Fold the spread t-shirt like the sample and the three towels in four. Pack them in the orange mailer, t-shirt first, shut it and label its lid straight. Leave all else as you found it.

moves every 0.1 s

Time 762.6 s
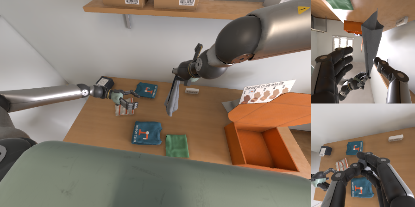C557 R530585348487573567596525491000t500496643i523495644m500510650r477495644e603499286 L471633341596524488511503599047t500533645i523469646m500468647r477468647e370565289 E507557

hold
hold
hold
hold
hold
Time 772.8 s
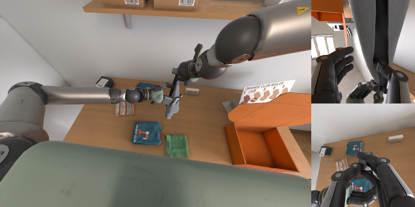C557 R530585348487573567596525491000t500496643i523495644m500510650r477495644e603499286 L529609337597518519483487598043t500532645i523470646m500471647r477470647e387575306 E507557

L499503497496509500500
L498504497495512500500
L498505496494514499500
L498507495494515500500
L498508495495513500500
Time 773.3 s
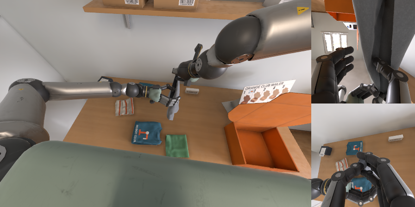C557 R530585348487573567596525491000t500496643i523495644m500510650r477495644e603499286 L528612334598518496505497600043t500531645i523470646m500471647r477471647e389573309 E507557

L498509495497511500500
L497511494498508500500
L497511494499506500500
L496513494500505500500
L496514494501505500500
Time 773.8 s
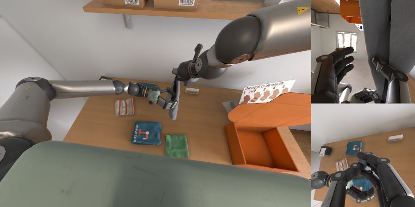C557 R530585348487573567596525491000t500496643i523495644m500510650r477495644e602499286 L526617332597517481519500598043t500531645i523470646m500471647r477471647e392574310 E507557

L496514495500505500500
L497513495500505500500
L497513495
L497514495e503502502
L497513494e502502501
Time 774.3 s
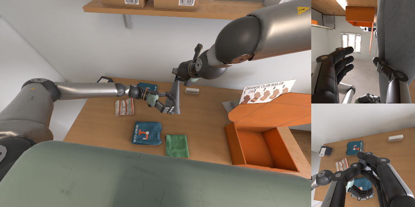C557 R530585348487573567596525491000t500496643i523495644m500510650r477495644e602499286 L524625330595517474526500597043t500531645i523470646m500471647r477471647e394576311 E507557

R500499498 L497512494
L497513495
L497514495
L497512495
L498510496
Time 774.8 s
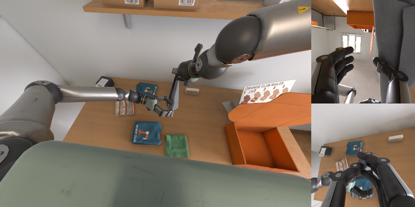C557 R530585348487573567596525491000t500496643i523495644m500510650r477495644e603499286 L522633328595517475526500597043t500531645i523470646m500471647r477471647e394578310 E507557

L498508497
L499506497
hold
hold
L500499499
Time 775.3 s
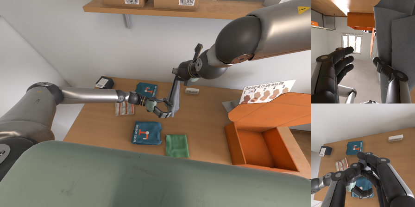C557 R530585348487573567596525491000t500496643i523495644m500510650r477495644e603499286 L521636327595517475526500597043t500531645i523470646m500471647r477471647e394580310 E507557

hold
hold
hold
hold
hold
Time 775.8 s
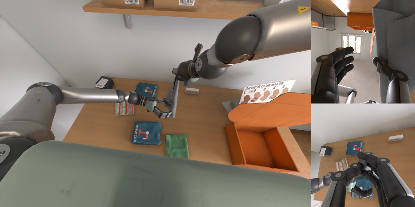C557 R530585348487573567596525491000t500496643i523495644m500510650r477495644e603499286 L521636327595517475526500597043t500531645i523470646m500471647r477471647e394580310 E507557

hold
hold
hold
hold
hold
